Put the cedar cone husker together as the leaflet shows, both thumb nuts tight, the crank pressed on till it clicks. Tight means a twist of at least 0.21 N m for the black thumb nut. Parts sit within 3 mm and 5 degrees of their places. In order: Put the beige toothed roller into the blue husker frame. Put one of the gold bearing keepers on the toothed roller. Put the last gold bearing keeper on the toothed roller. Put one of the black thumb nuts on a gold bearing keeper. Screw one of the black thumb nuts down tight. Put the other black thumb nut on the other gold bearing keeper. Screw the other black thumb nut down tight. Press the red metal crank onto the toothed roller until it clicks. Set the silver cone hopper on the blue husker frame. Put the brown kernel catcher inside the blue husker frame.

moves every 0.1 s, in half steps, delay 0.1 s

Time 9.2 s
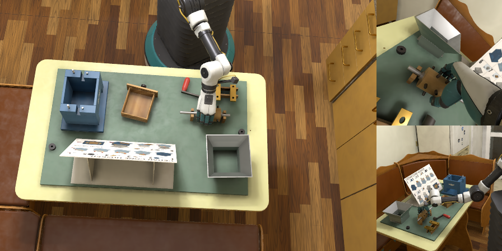C570 R555941426500600500496500400062t515511624i521592625m504584625r488585622l473584609e533884526

Rt500501500m500499500r499500500l500502500
Rt501516498i500491500m500496499r500498500
Rt502532493i500483500m500491498r500496500
Rt503542488i499478499m500487498r501493499
Ri499481499
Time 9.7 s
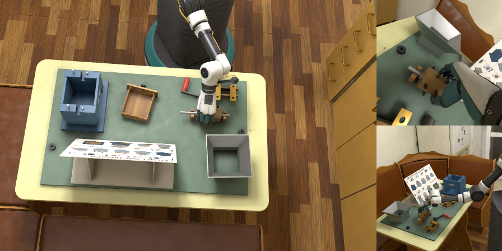C570 R555941426500600500496500400057t515514624i521588625m504583625r487583622l473585609e533884526

R502492501t504543486i500479498m501484497r500493499l500496500
R502486501i501481498
R502478501m500485497
R502470501i501484499r500493500
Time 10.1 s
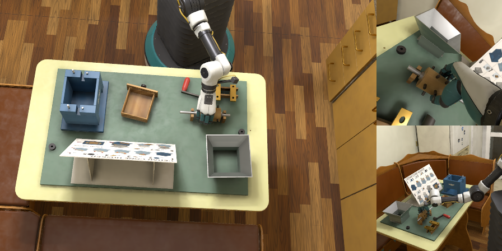C570 R555940426500600501496501400054t516514625i520583625m504582625r488582621l473581609e533884526

R500468503
R500466503
R500472503
Rt502544485
